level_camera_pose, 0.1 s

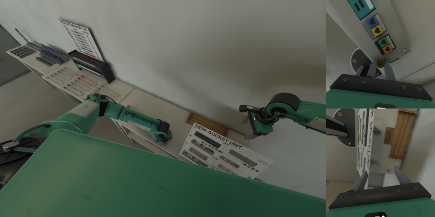R 417 516 225, 0 100 0, 20 0 98, 79. L 0 801 264, 0 100 0, 97 0 23, 22. Base. Head 14 55. Camera 857, 0 82 57, 100 0 0
R604629306500600500520500598079 L500700316500600500597500523022 B500500500 E500500

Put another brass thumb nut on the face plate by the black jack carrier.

L500701315500600499596500474000
